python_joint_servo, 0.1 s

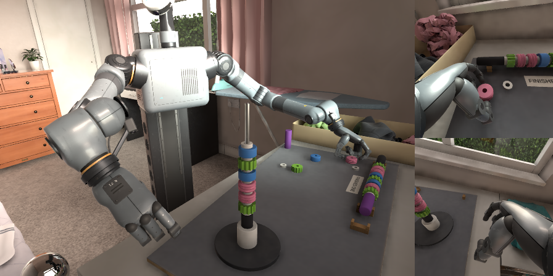R joints 54 39 -18 59 69 -74 7, 739 -278 172, -16 39 -91, 98 18 -9, 30, tips 17 14 108, 27 78 109, 6 44 74, -13 40 67. L joints -10 53 4 96 38 -49 67, 530 544 21, 30 -35 -89, -62 -78 9, 30, tips 17 -15 108, 27 -78 109, 6 -44 75, -13 -41 67. Torso joints 609. Base. Camera 1146 -367 489, -85 40 -34, 44 89 -5
right.servo_j([0.936, 0.689, -0.319, 1.021, 1.196, -1.285, 0.120])
right.gripper.move(0.030)
right.move_thumb(0.017, 0.014, 0.108)
right.move_index(0.027, 0.078, 0.109)
right.move_middle(0.006, 0.044, 0.074)
right.move_ring(-0.013, 0.040, 0.067)
left.servo_j([-0.180, 0.921, 0.062, 1.684, 0.667, -0.853, 1.175])
left.gripper.move(0.030)
left.move_thumb(0.017, -0.015, 0.108)
left.move_index(0.027, -0.078, 0.109)
left.move_middle(0.006, -0.044, 0.075)
left.move_ring(-0.013, -0.041, 0.067)
torso.move(0.609)
base.move(0.000, 0.000, 0.000)

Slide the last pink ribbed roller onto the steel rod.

right.servo_j([0.936, 0.688, -0.319, 1.020, 1.196, -1.285, 0.120])
right.move_index(0.026, 0.078, 0.109)
left.servo_j([-0.177, 0.910, 0.055, 1.673, 0.650, -0.846, 1.184])
left.gripper.move(0.023)
left.move_thumb(0.017, -0.020, 0.107)
left.move_index(0.026, -0.073, 0.109)
left.move_middle(0.006, -0.043, 0.074)
left.move_ring(-0.013, -0.040, 0.067)
